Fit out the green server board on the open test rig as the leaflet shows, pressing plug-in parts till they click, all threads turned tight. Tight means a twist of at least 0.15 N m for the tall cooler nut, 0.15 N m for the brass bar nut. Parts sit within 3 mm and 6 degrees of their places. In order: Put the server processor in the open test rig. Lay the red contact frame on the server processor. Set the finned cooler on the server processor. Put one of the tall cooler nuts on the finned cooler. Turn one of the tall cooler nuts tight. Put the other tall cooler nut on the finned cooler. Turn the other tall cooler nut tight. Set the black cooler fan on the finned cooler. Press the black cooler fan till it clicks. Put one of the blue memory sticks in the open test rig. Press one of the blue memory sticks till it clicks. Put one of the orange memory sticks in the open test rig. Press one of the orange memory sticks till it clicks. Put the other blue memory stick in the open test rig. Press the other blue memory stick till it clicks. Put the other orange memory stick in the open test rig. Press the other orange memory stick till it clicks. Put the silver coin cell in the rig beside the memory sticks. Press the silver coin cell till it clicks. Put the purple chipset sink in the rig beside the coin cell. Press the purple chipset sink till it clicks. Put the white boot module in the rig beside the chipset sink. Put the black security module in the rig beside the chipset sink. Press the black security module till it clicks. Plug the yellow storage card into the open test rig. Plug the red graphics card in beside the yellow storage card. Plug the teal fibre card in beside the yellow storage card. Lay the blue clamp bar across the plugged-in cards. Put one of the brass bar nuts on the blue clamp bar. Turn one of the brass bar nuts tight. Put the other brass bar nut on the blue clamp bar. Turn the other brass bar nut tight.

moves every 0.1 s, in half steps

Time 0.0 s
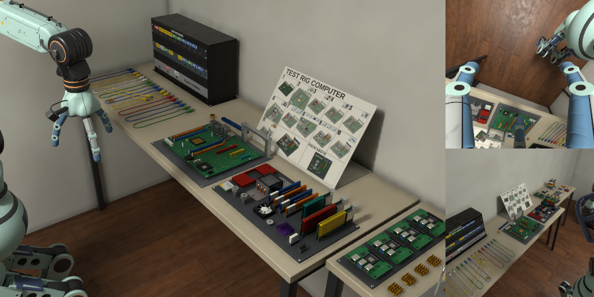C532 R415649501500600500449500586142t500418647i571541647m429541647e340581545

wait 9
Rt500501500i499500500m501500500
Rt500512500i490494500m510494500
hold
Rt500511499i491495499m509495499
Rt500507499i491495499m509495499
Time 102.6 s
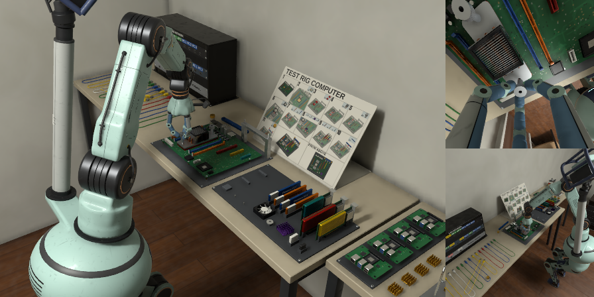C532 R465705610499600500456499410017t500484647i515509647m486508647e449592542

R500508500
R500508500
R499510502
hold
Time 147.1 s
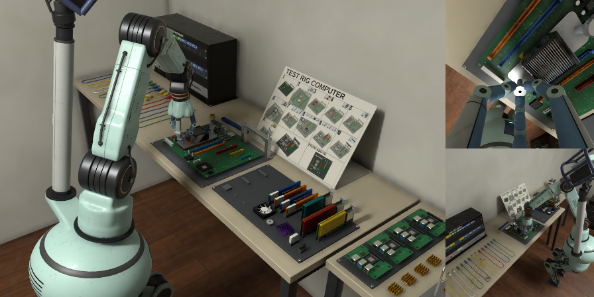C532 R465707610500600500575500434015t500485646i514507646m487508646e450593542

R500496500500510500500
R500496500500510500500
R500496500500508500500
R500496500500508500500
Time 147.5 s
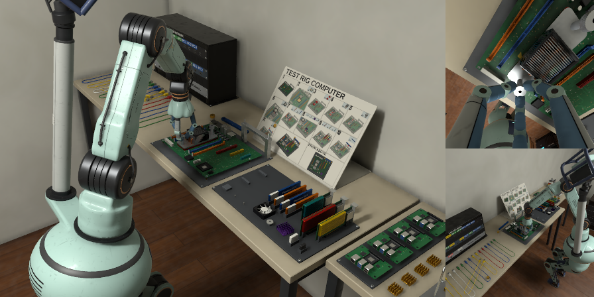C532 R465707610500600500572500430015t500485646i514507646m487508646e450593542

R500496500500510500500
R500496500500510500500
R500496500500510500500
R500496500500510500500
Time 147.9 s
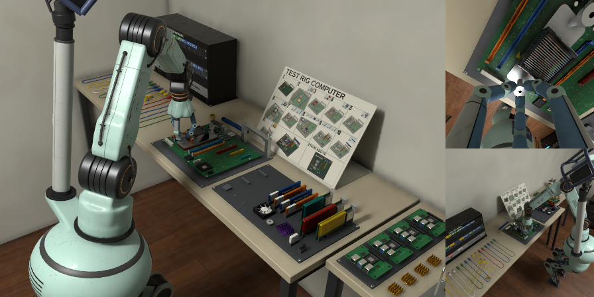C532 R465707610500600500567500426015t500485646i514507646m487508646e450593542

R500496500500510500500t501524485i466490476m524475477
R500500500500498500500
hold
hold
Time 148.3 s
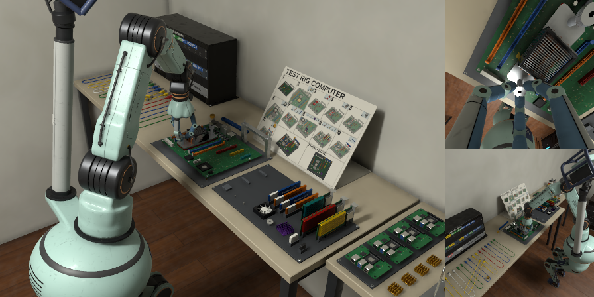C532 R465707610500600500568500426015t500485646i514508646m487508646e450593543

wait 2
Rt501515492i478493487m517484488
Rt500503499i496499499m503497499
Rt500498500i501501500m499501500
R500496500t500496500i503502500m497501500
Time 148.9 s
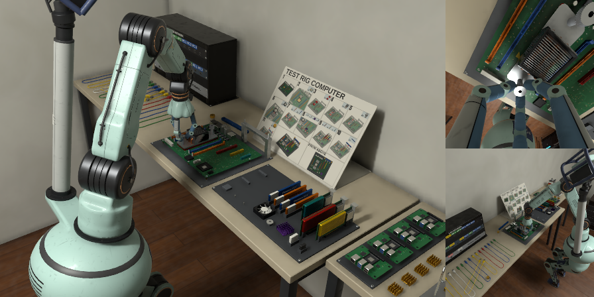C532 R465707610500600500567500426019t500483646i516508647m486510647e450593542

R500480500t500492500i506505500m493503500
R504464495500496500500t500478499i518512499m481510499
R517464476500476500500t500475500i521513500m477512500
R532474454500452500500t500482500m483510500
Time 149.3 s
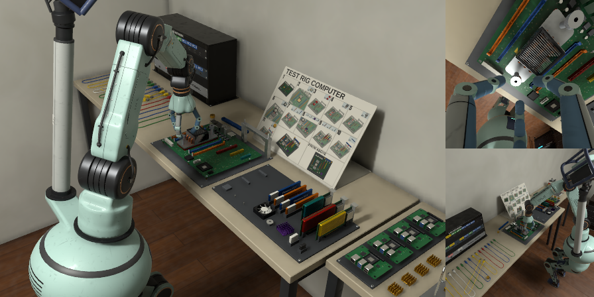C532 R467700607500600500576500435061t500460646i532519646m467519646e449590538

R543488441500438500500i509505500m491505500
R547496436500430500500
R547500436498426499500
R546500438498426499500
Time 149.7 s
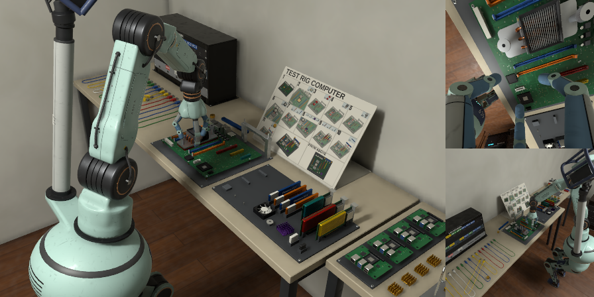C532 R478699593500600500598500482072t500456646i538522646m462522646e449587529

R547500436498426499500
R547500436498426499500
R549500436500424500500
R549500436500426500500
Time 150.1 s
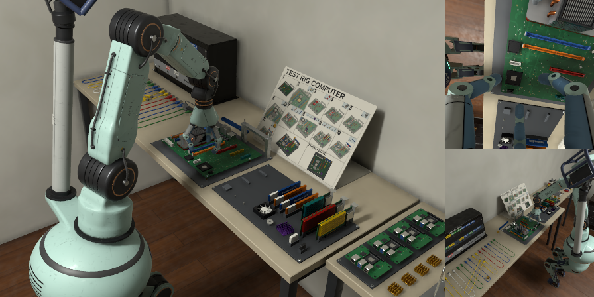C532 R488699580500600501593500536072t500456646i538522646m462522646e449585523

R550500434498424499500
R548500434498424499500
R547500436498426499500
R548500434498426499500
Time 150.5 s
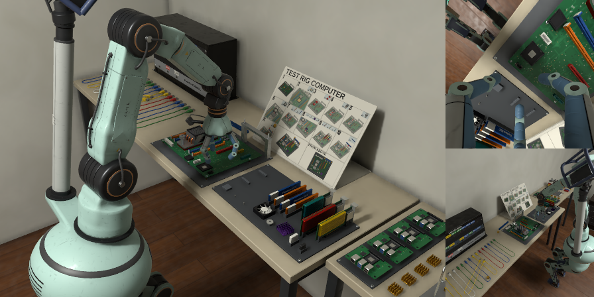C532 R498700567500600500565500576072t500456646i538522646m462522646e449584518

R547500436500426500500
R549500436501424498500
R549500436499424497500
R547500436498426499500
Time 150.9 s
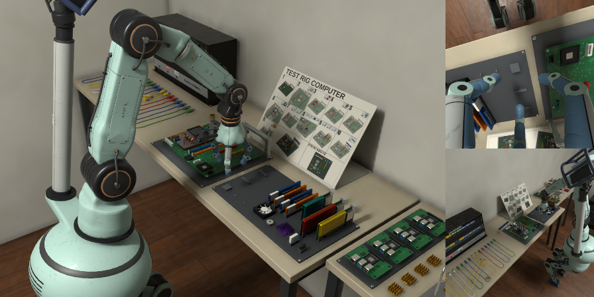C532 R509699551500600501508499600072t500456646i538522646m462522646e450583516

R547500436498426499500
R546500438498426499500
R547500436498424499500
R550500434498424499500
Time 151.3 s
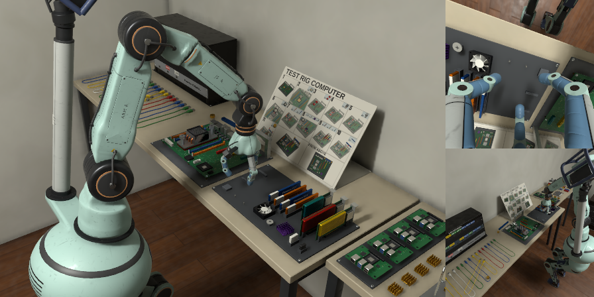C532 R520699537500600501454499589072t500456646i538522646m462522646e454584515

R550500434499426497500
R547502436501426498500
R544512439500428500500
R542522445498434499500
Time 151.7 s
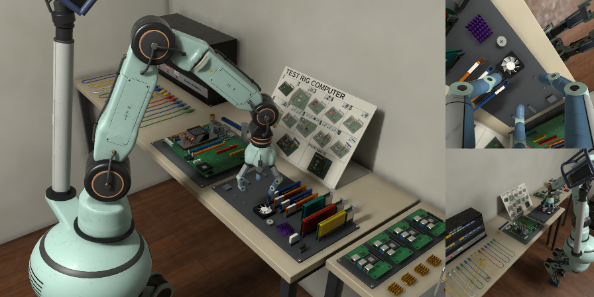C532 R530701524499600501415499553072t500456646i538522646m462522646e460586514

R531536460498460499500
R517546476498486499500
R508540490
R503530499
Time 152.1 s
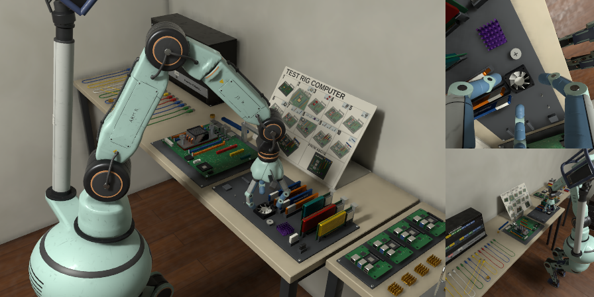C532 R534710519500600500409499542072t500456646i538522646m462522646e468590514

R500516500
hold
hold
hold
hold
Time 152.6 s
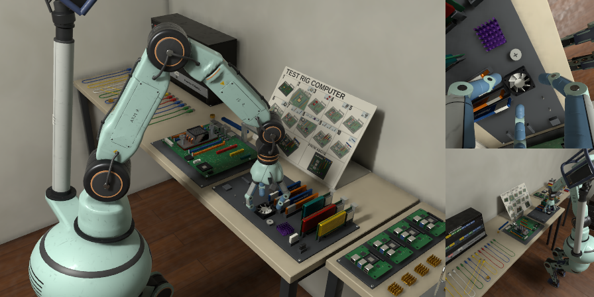C532 R534711519500600500409500542072t500456646i538522646m462522646e469591514

R501516503501498498500
R503528503
R502530501
R502524501
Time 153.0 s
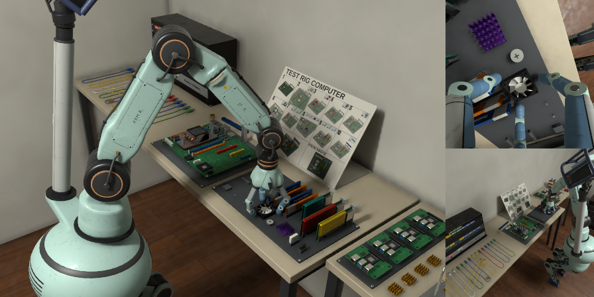C532 R534716519500600500409500541072t500456646i538522646m462522646e472592514

R500514500
hold
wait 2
Rt500511500i490494500m510494500
Rt500512500
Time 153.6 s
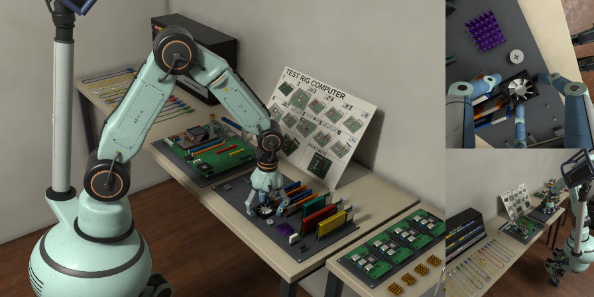C532 R534717519501600500409500541068t500458646i537521646m463521646e473593514

Rt500512500i490494500m510494500
R501498498t500501499i498499499m502499499
Rt500503498i496497498m506495497
R500500500t500507497i491495496m510492496
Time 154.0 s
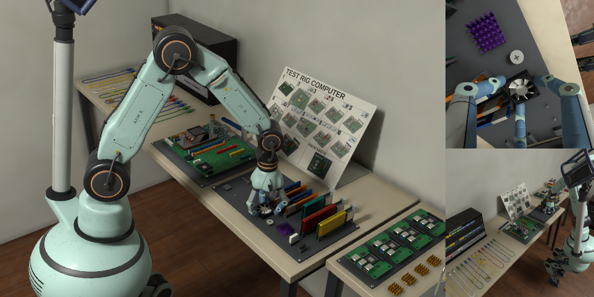C532 R534717519501600500409500541056t500464647i530518646m468519647e473593514

Ri492495497m510493497
Ri492496498
Ri493497499
R500498500m509494498
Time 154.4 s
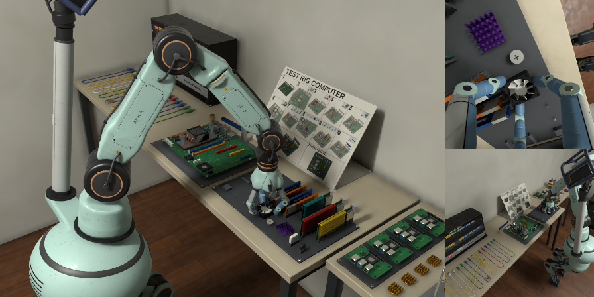C532 R534717519501600500409500541054t500465646i529517646m469518646e473593514

R499486502
R499472502
R498452506
R494436511
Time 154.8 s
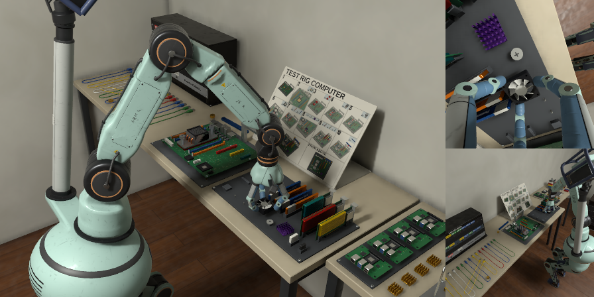C532 R534711520501600500409501541054t500465646i529517646m469518646e469591514

R482428530
R473430550i493496498m509493497
R463450572
R454474586
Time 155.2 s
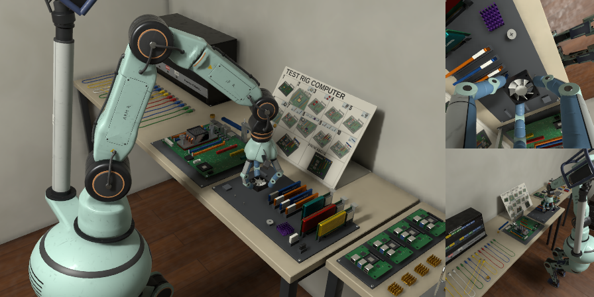C532 R530698527501600500409501541054t500465646i529517646m469518646e458586514

R450490591
R449498595
R451500593
R451500595
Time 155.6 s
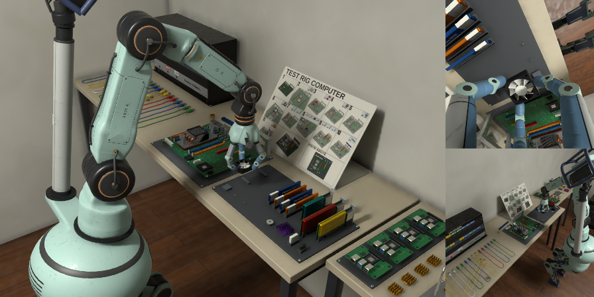C532 R517696550501600500409501541054t500465646i529517646m469518646e453585517

R451500593m508492497
R449500595
R449500595
R448500597
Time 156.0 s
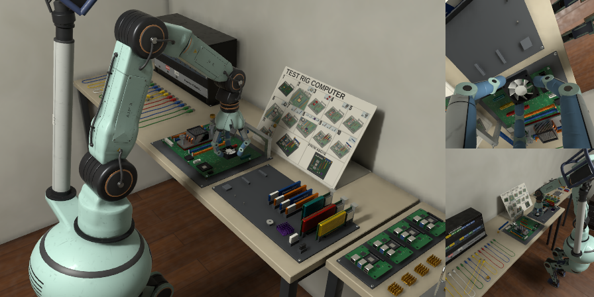C532 R508696568501600500409501541054t500465646i529517646m469517646e452585521

R451502595
R451502595
R448500597
R449500595
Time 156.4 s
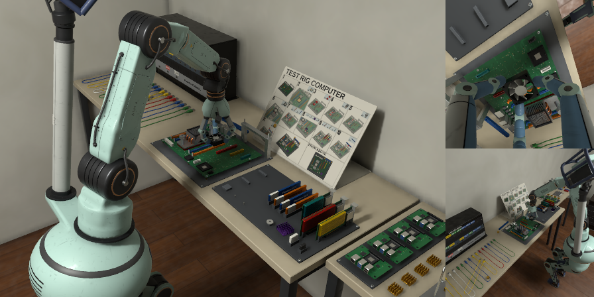C532 R495696591501600500409501541054t500465646i529517646m469517646e454588529

R450500593
R452500591
R457500585
R462502576
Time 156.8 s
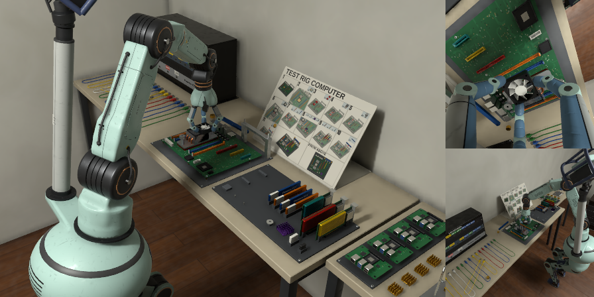C532 R486696608501600500409501541054t500465646i529517646m469517646e454593540

R467506561
R474512546
R487518525
R495522509
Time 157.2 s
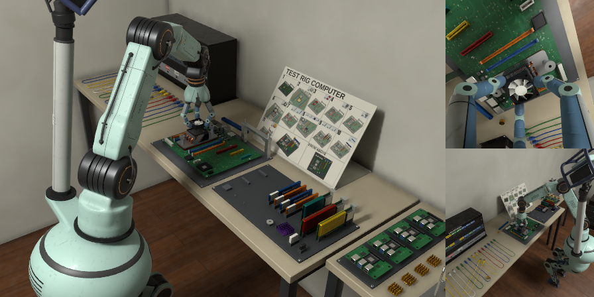C532 R479698620501600500409501541054t500465646i529517646m469517646e454597547

R499514502
R500504500502500501500
hold
R501500498
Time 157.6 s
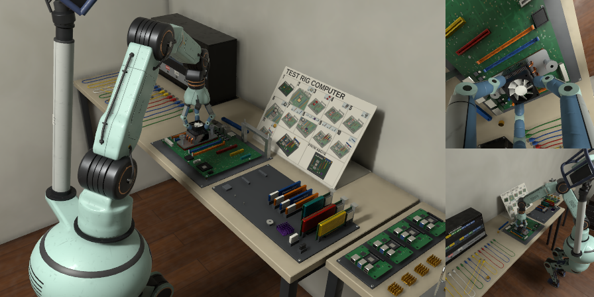C532 R479700621500600501409500541054t500465646i529517646m469517646e454597547

hold
hold
Ri495496498m509492497
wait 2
R500504500
R500510500498498499500
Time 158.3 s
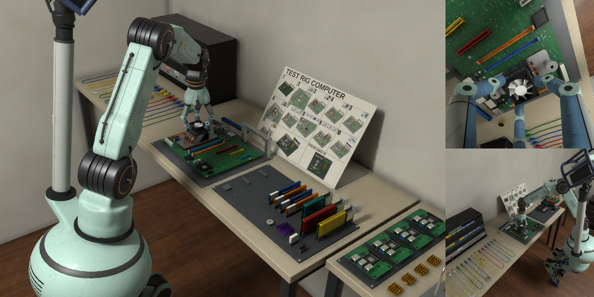C532 R479700620500600501409500541054t500465646i529516646m469517646e454597547

R499512497
R499510497499498502500
R500508500
R502510501
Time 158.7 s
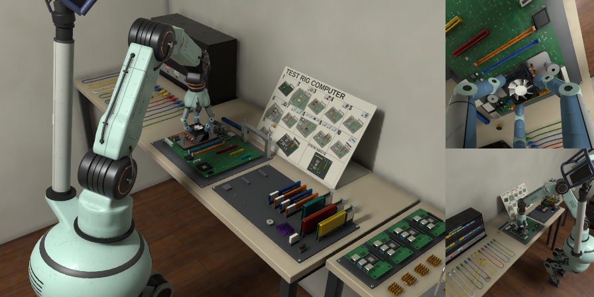C532 R479702620500600500408500540054t500465646i529516646m469517646e454598548

R500508500
R500504500
R500500500
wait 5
Rt500504499i498499499m504496498
Rt500501500i499500500m500500501
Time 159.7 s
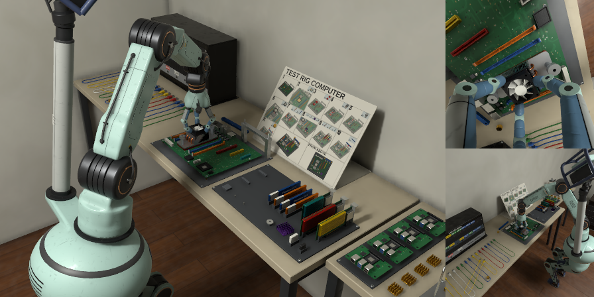C532 R479703620500600500408500540055t500464646i529516646m469517646e454598549

Rt500498500i502501500m498501500
R500498500t500497500i502501500m498501500
R500492500i502501500
R500482500t500499500
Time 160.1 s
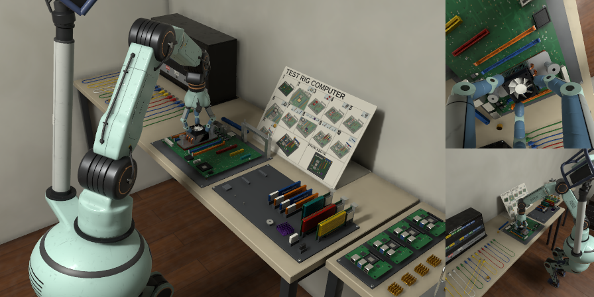C532 R479702620500600500408500540059t500461646i531517646m467518646e454598548

R498480499501500498500i502501500
R496482499i502502500m499501500
Ri503502501
Rt500499501m499501501
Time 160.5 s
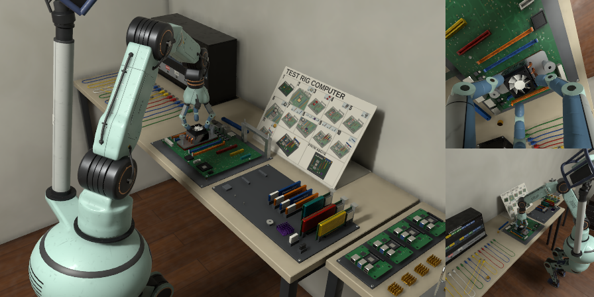C532 R478699620500600500408500540063t500461646i534520646m466519646e453596547

R500500500
hold
Rt500505500i496498500m505498500
Rt500506500
Rt500506500i496498500m505498500
Rt500506500i496497500m505497500
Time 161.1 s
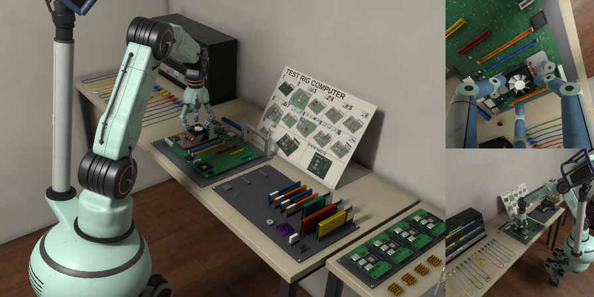C532 R478699620500600500408500540056t500465647i531518647m469518647e453596547

Rt500506500i496497500m504497500
Rt500506500i496498500m505497500
Rt500506500i496498500m505497500
Rt500506500i496498500m505497500
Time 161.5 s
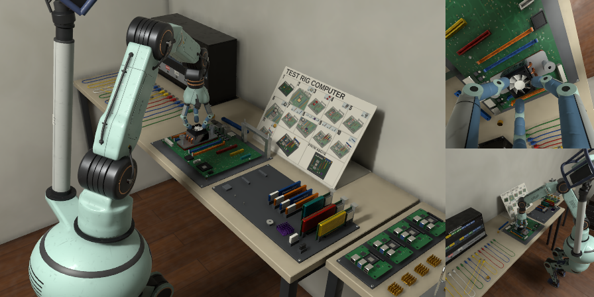C532 R478699620500600500408500540042t500473647i527515647m475514647e453596547

Rt500506500i496498500m505497500
Rt500506500i496498500m505497500
Rt500506500i496498500m505497500
Rt500506500i496498500m505497500
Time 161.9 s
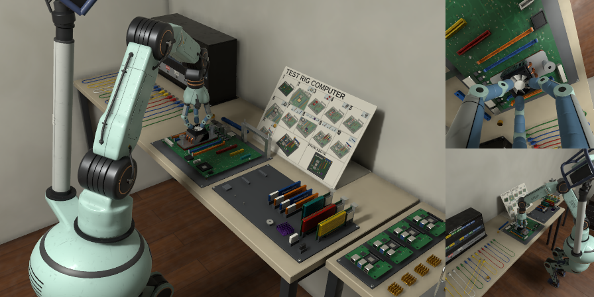C532 R478699620500600500408500540029t500480647i522513647m480511647e453596547

Rt500506500i496497500m505497500
Rt500506500i496497500m505497500
Rt500506500i496497500m505497500
Rt500506500i495498500m505497500
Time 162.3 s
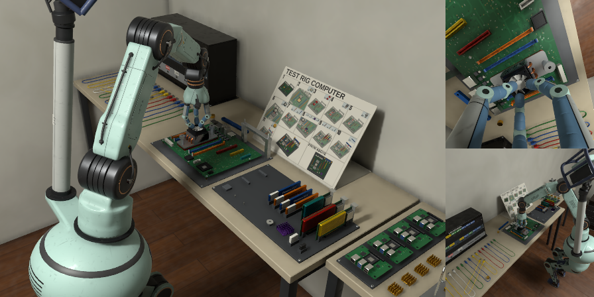C532 R478699620500600500408500540017t500488647i518510647m486508647e453596547

Rt500506500i495498500m505497500
Rt500506500i495498500m505497500
Ri495497500m505497500
Ri495497500m506497500
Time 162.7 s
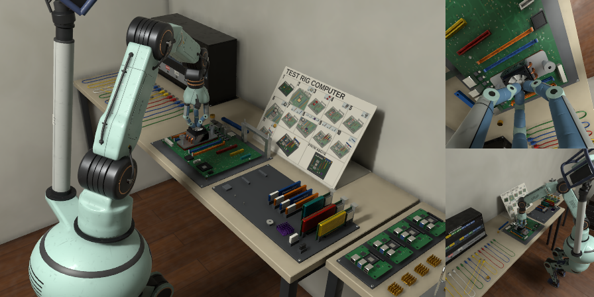C532 R478699620500600500408500540006t500494647i513508647m491505647e453596547

Rt500502499i495497500m505497499
Ri495497500
Ri495497499
R500502500t500503499i498498499m504497498
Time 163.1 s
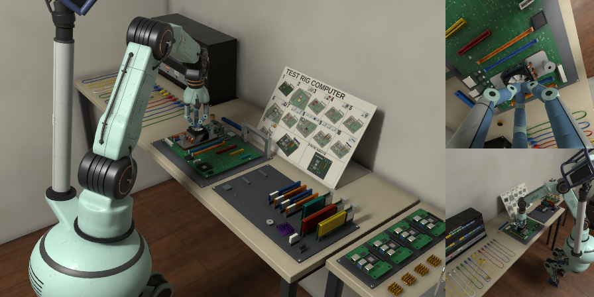C532 R478699620500600500408500540000t500494648i508505648m493504648e453596547

Rt500506498i495497497m508495496
Rt500506497
hold
Rt500505497
hold
Rm507496496
R500502500
Rt500504497
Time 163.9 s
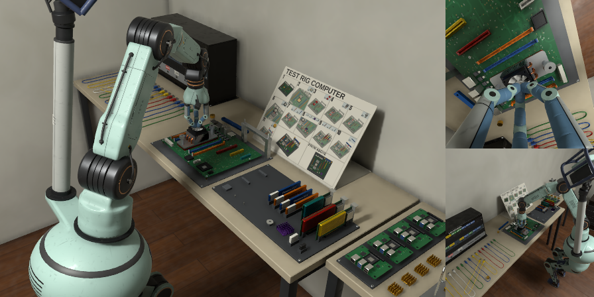C532 R478699620500600500408500540000t500494647i507505647m494504648e453597547

hold
hold
Rm506497496
hold
hold
R500502500t500504498
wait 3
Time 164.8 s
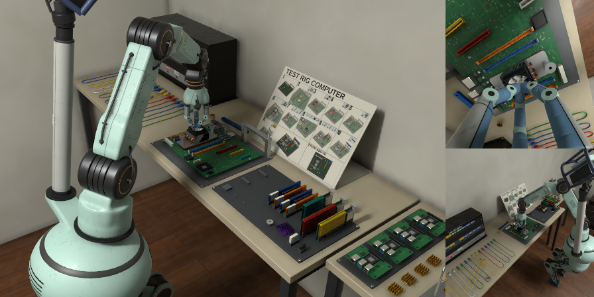C532 R478700620500600500408500540000t500494647i507504647m494504647e454597547

R500504500
R500508500
R500510500t500503498m506498497
R500514500
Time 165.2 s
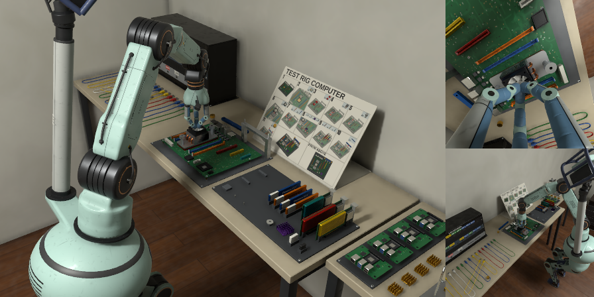C532 R478700620500600501408500540000t500493647i507504647m494504647e454597547

R500516500t500507496i492495495m509495495
R501520498t500510495i488494493m513493493
R501524498
R501526498t500510495
R500528500m513492493
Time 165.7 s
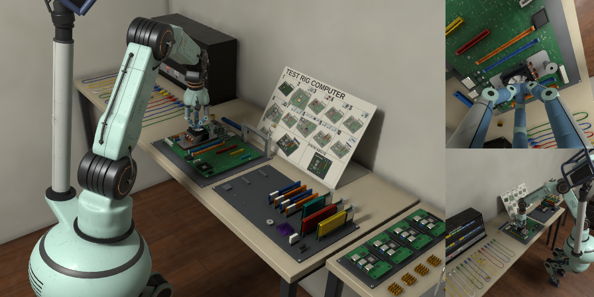C532 R478700620501600501408500540000t500494646i507504646m495504646e454597547

R500526500497500501500
Rt500510496
Rt500511496
R500524500t500510496i489494494
R498518499t500505497i493496496m508494495
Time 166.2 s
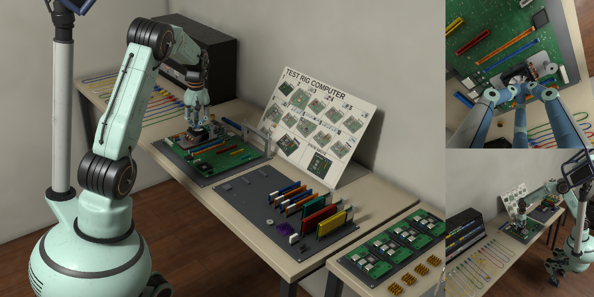C532 R479700620500600501408500540000t500495646i507505646m495505647e454597547

R498508499t500495499i502500498m498499498
R500496500t500489500i507503500m492503500
R502484501500500500500t500489501i507504501m491504501
R503476497503500499500m493504501
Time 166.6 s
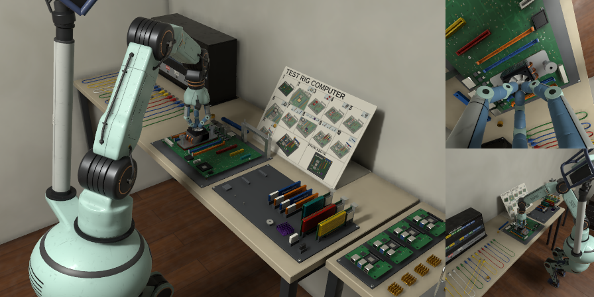C532 R479700620500600500408500540007t500488646i510506645m491505646e454597547

R509476492503502499500t500497500
R530484474500506500500
R551494454499510502500
R567498440500512500500
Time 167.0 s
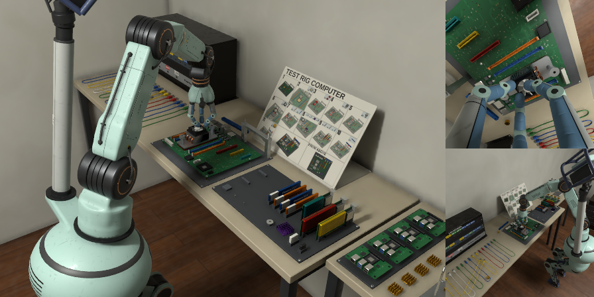C532 R485696615500600501410500544017t500483646i514508647m486508647e455594542

R574498432500514500500
R577498429498516499500
R574500430498516499500
R576502431498514499500
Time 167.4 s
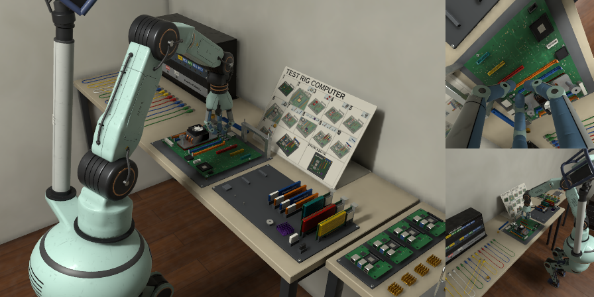C532 R501695600500600501416500554017t500483646i514508647m485509647e458592536

R577500429500514500500
R579500428500516500500
R576500431498514499500
R576500431498514499500
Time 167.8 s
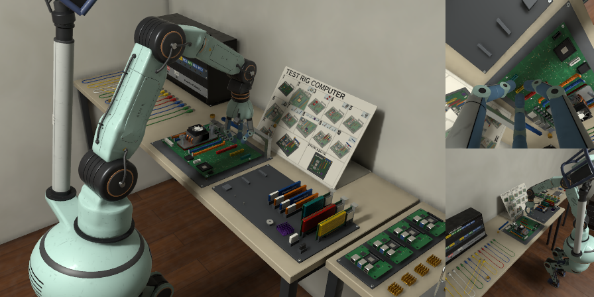C532 R518695585500600501422499563018t500483646i514508647m485509647e463592531

R577500429499516497500
R576500431499516497500
R576500431498514499500
R576500431498514499500
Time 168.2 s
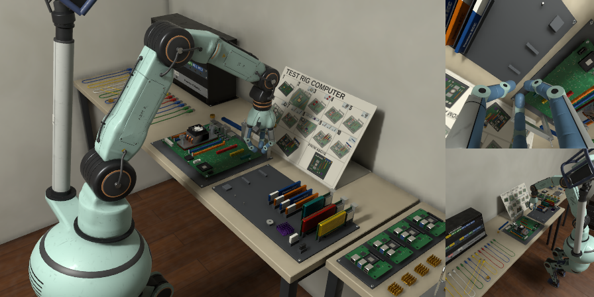C532 R535695569500600501430499571018t500483646i514508647m485509647e469594528

R576500431500516500500
R574502432500516500500
R574504432498514499500
R564514442498512499500
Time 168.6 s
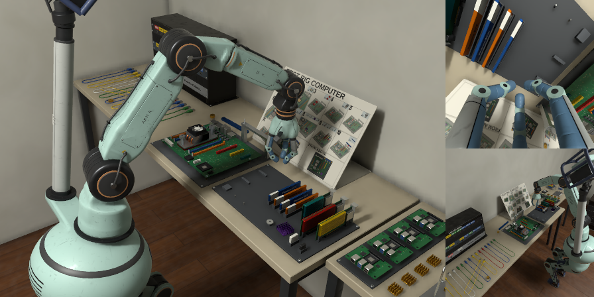C532 R549696556500600501437499578018t500483646i514508647m485509647e477599525

R554526453499510497500
R536538468
R518542483
R506538494500500500500
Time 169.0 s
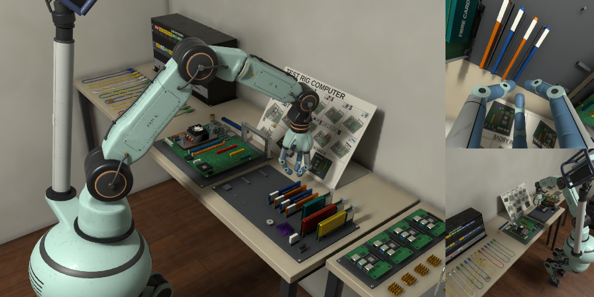C532 R560703547500600500442500581018t500483646i514508647m485509647e484604524

R503530499
R500516500
hold
hold
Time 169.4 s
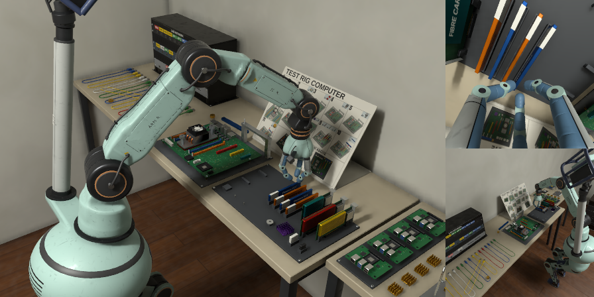C532 R560707547500600500442500581018t500483646i514508647m485509647e486605524

hold
hold
R500512500500502500500
R501526498
